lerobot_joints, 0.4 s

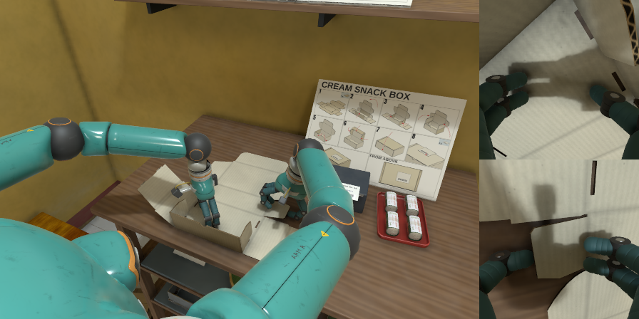R joints 75 31 -58 44 86 -75 -67, 607 -142 10, 0 28 -96, 2 96 28, 48, tips 0 -33 130, 12 32 130, -12 32 130. L joints 83 29 -79 73 82 -78 -71, 508 46 15, 0 0 -100, 66 75 0, 66, tips 0 42 142, 12 -41 143, -12 -41 143. Torso joints 478. Base. Camera -14 -330 676, 72 36 -59, 42 -91 -4
{"right_j1.pos": 74.8, "right_j2.pos": 30.8, "right_j3.pos": -58.2, "right_j4.pos": 43.7, "right_j5.pos": 86.4, "right_j6.pos": -75.2, "right_j7.pos": -66.8, "right_grip.pos": 38, "right_thumb_x.pos": 0.0, "right_thumb_y.pos": -33.1, "right_thumb_z.pos": 129.6, "right_index_x.pos": 11.5, "right_index_y.pos": 31.6, "right_index_z.pos": 130.3, "right_middle_x.pos": -11.5, "right_middle_y.pos": 31.8, "right_middle_z.pos": 130.3, "left_j1.pos": 83.2, "left_j2.pos": 29.3, "left_j3.pos": -78.9, "left_j4.pos": 72.9, "left_j5.pos": 81.5, "left_j6.pos": -77.9, "left_j7.pos": -70.7, "left_grip.pos": 53, "left_thumb_x.pos": 0.0, "left_thumb_y.pos": 42.1, "left_thumb_z.pos": 141.7, "left_index_x.pos": 11.5, "left_index_y.pos": -41.5, "left_index_z.pos": 142.6, "left_middle_x.pos": -11.5, "left_middle_y.pos": -41.4, "left_middle_z.pos": 142.6, "t1.pos": 478.3, "forward.pos": 0.0, "left.pos": 0.0, "turn_left.pos": 0.0}

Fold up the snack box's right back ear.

{"right_j1.pos": 75.6, "right_j2.pos": 29.8, "right_j3.pos": -58.2, "right_j4.pos": 42.5, "right_j5.pos": 86.2, "right_j6.pos": -75.3, "right_j7.pos": -66.8, "right_grip.pos": 38, "right_thumb_x.pos": 0.0, "right_thumb_y.pos": -33.1, "right_thumb_z.pos": 129.5, "right_index_x.pos": 11.5, "right_index_y.pos": 32.6, "right_index_z.pos": 130.6, "right_middle_x.pos": -11.5, "right_middle_y.pos": 32.9, "right_middle_z.pos": 130.5, "left_j1.pos": 82.5, "left_j2.pos": 28.3, "left_j3.pos": -79.7, "left_j4.pos": 71.4, "left_j5.pos": 80.8, "left_j6.pos": -77.0, "left_j7.pos": -70.9, "left_grip.pos": 60, "left_thumb_x.pos": 0.0, "left_thumb_y.pos": 46.7, "left_thumb_z.pos": 143.0, "left_index_x.pos": 11.5, "left_index_y.pos": -44.0, "left_index_z.pos": 144.4, "left_middle_x.pos": -11.5, "left_middle_y.pos": -47.6, "left_middle_z.pos": 144.5, "t1.pos": 477.0, "forward.pos": 0.0, "left.pos": 0.1, "turn_left.pos": 0.0}
